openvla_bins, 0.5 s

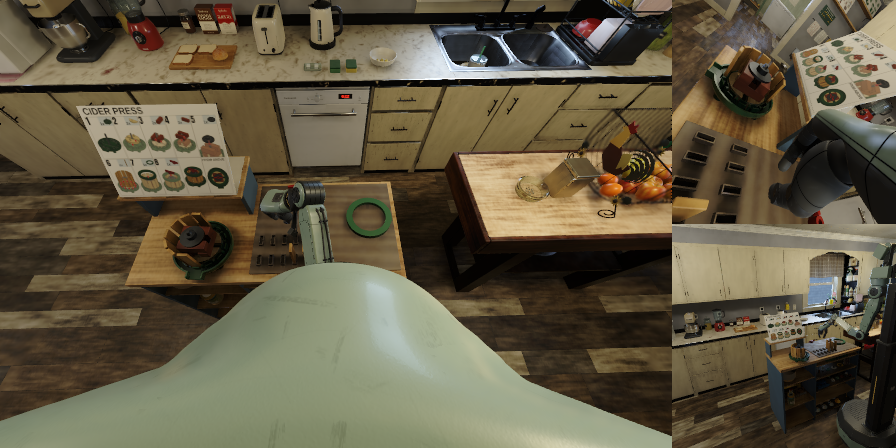R -193 -19 874, -1 36 93, -93 -34 13, 9, tips 19 36 148, 21 76 150, 8 52 89, -14 48 79. Base. Camera 1743, 0 -50 -87

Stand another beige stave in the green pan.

186 137 135 135 97 76 20 128 128 128 128 128 128 128 128 128 128 128 128 128 128 128
